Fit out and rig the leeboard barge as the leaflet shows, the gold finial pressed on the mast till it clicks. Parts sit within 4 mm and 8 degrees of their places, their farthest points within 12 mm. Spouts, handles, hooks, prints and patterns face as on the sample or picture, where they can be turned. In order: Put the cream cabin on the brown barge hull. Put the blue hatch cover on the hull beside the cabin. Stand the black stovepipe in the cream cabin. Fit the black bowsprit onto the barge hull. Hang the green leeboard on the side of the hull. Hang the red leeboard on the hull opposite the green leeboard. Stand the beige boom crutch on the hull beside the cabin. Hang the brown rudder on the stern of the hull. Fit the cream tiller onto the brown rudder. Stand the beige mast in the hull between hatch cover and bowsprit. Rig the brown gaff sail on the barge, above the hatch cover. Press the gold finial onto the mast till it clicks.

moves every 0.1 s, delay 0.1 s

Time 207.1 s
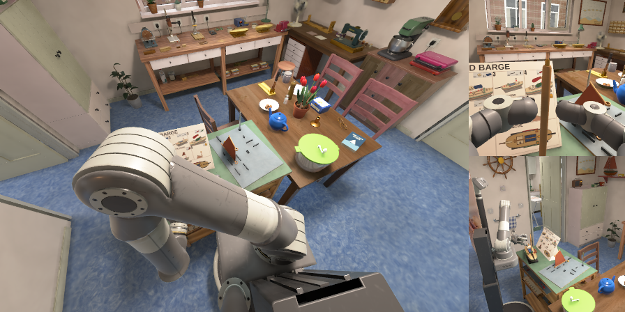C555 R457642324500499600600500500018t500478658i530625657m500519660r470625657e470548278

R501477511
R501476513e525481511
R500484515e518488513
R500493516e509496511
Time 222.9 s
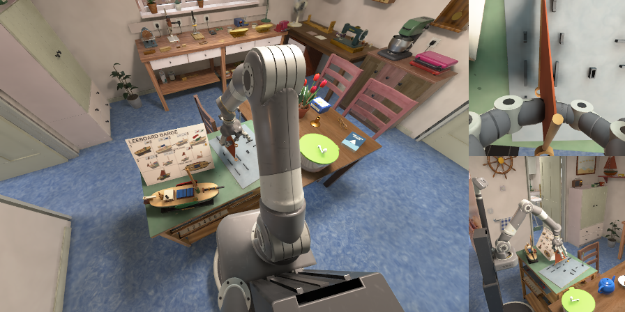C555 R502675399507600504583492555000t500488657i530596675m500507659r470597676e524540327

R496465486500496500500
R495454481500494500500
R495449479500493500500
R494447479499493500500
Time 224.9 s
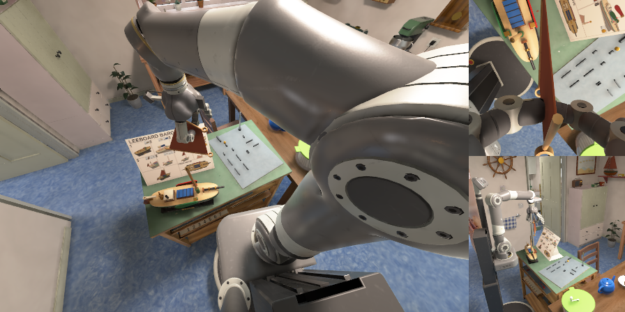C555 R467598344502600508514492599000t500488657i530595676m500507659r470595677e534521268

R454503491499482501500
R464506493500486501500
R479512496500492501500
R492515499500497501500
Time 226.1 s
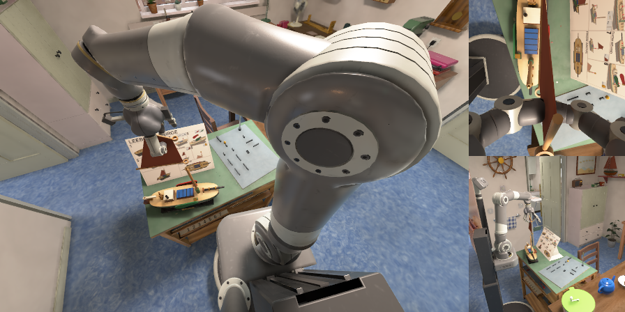C555 R444604336499600507483493598000t500488657i530595676m500507659r470595677e527521279

R501503487
R501501493
R500500498
hold
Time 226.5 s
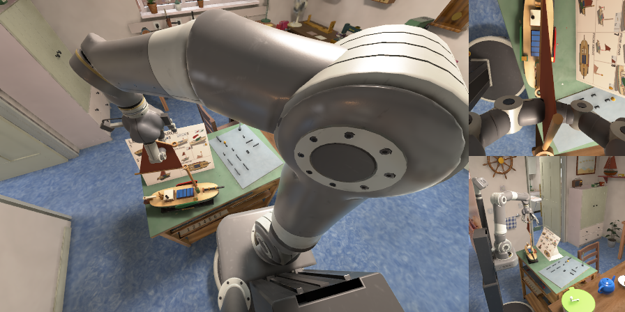C555 R445605332498600507483493598000t500488657i530595676m500507659r470595677e529521276

hold
hold
R501502500
R501504500
R500505500
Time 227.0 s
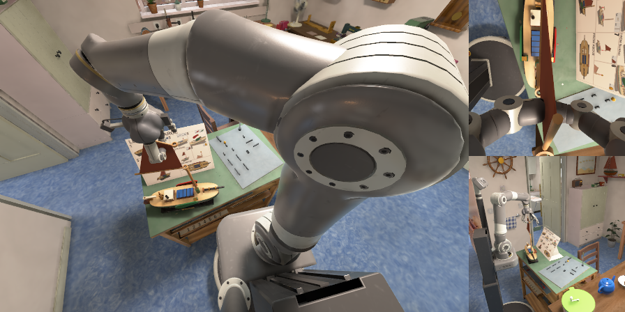C555 R445605332498600506483493598000t500488657i530595676m500507659r470595677e529521276

R500505500500500499500
R500505500
R500505500
R500505499
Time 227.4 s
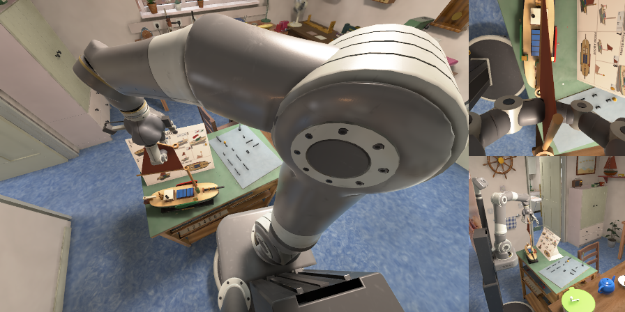C555 R445608332499600506483494598000t500488657i530595676m500507659r470595677e528521276

R500504500
R500502500
hold
R501500500
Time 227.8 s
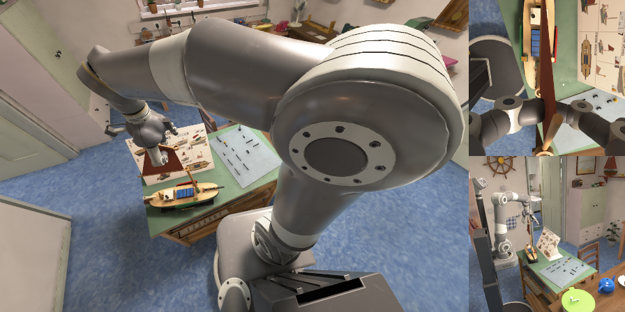C555 R445609332499600506483494598000t500488657i530595676m500507659r470595677e528521277

hold
R500502500
R500509500
R500517500
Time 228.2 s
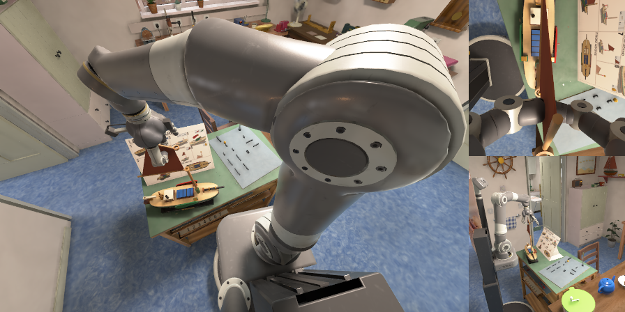C555 R445610332499600506483494598000t500488657i530595676m500507659r470595677e528521277

R501525499
R501530499
R501532500
R500532500501499501500
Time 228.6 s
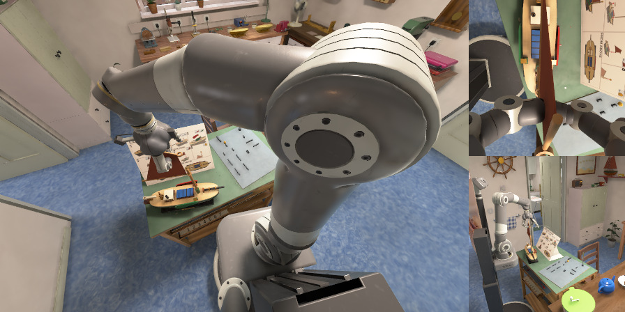C555 R445620332499600506483494598000t500488657i530595676m500507659r470595677e527522279

R500532500
R501530499
R501526499
R501519500
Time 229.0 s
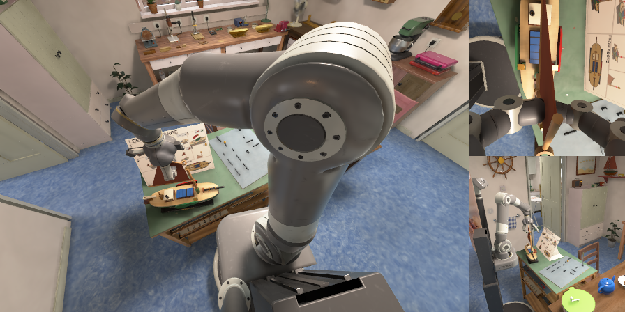C555 R445635332499600507482493598000t500488657i530595676m500507659r470595677e524522284

R501510500
hold
hold
hold
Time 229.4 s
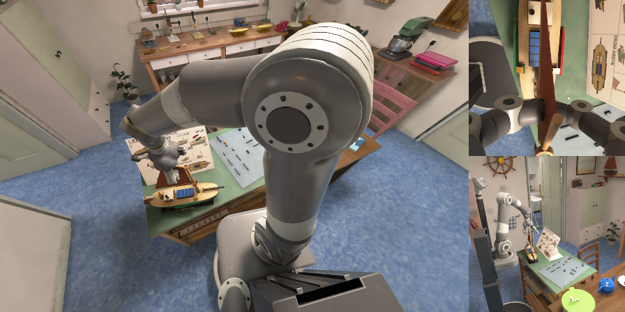C555 R445640331499600507482493598000t500488657i530595676m500507659r470595677e522523285

R500502500
R500505499499501500500
R500506499
R500507500
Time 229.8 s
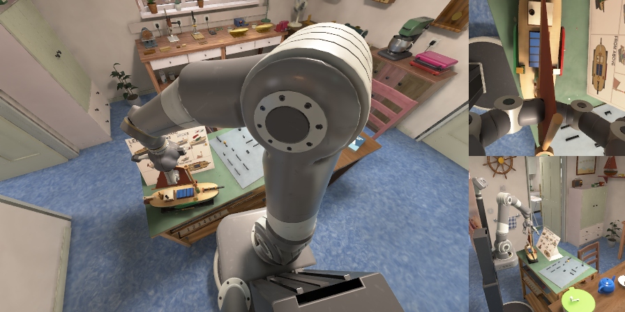C555 R445641331499600507483493598000t500488657i530595676m500507659r470595677e522523286

R500507500
R500508500
R500512500
R501518500
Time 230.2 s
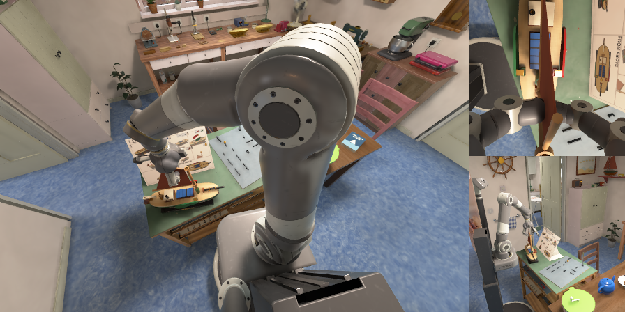C555 R445644331499600506483494598000t500488657i530595676m500507659r470595677e521524288

R501520500
R500518500
R500511500
hold
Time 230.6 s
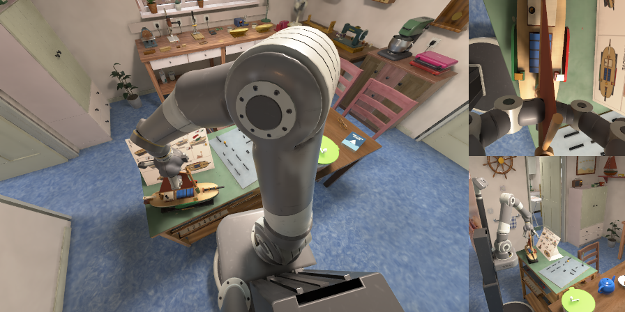C555 R445652331499600506483494598000t500488657i530595676m500507659r470595677e518525292

hold
hold
hold
R501502500
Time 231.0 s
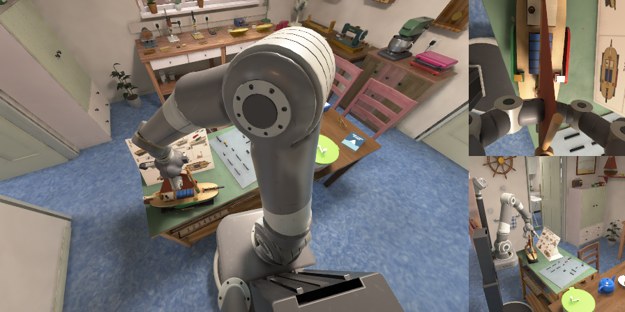C555 R445653331499600506483494598000t500488657i530595676m500507659r470595677e517525292

R501504500
R500504500
R500504500
R501504499e500501505
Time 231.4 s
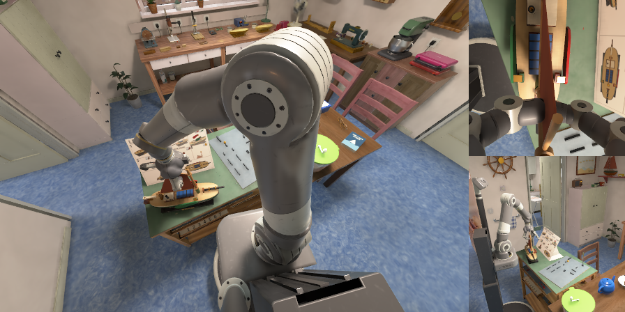C555 R445655331499600506483494598000t500488657i530595676m500507659r470595677e517525293

R501504499
hold
R500501500
hold
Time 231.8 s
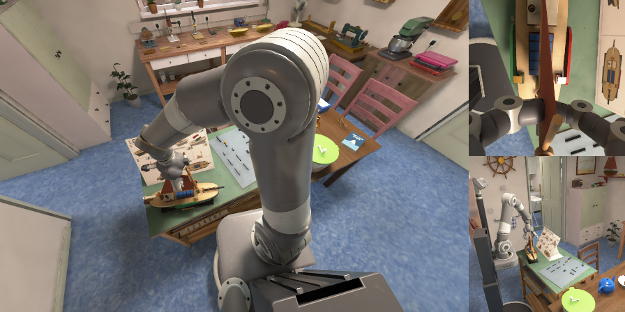C555 R446656331499600506483494598000t500488657i530595676m500507659r470595677e517526294

hold
Rt500504498m500493497
Rt500501500m500499500
Rt500498500m500501500
Rt500497500m500503500
Rt500496500m500503500
Rt500491501i500509496m500510500r500509496
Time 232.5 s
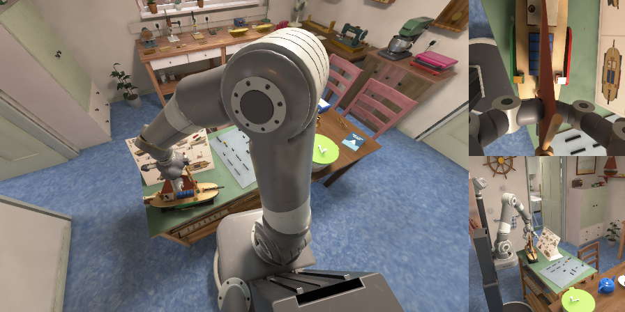C555 R446656331499600506483494598000t500486657i530595676m500509660r470595677e517526294

Rt500490500i500518490m500511500r500517491
Rt500494500i500523486r500521487
Ri500519487r500518488
Ri500514490r500514489
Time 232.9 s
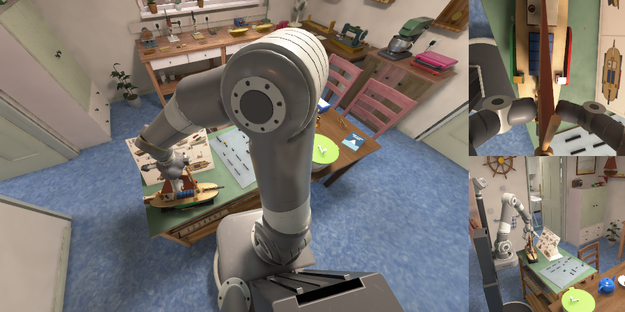C555 R446657331499600506483494598019t500478658i530613666m500520660r470612667e517526294

Ri500508493r500510492
Ri500505496
Rr500503497
hold
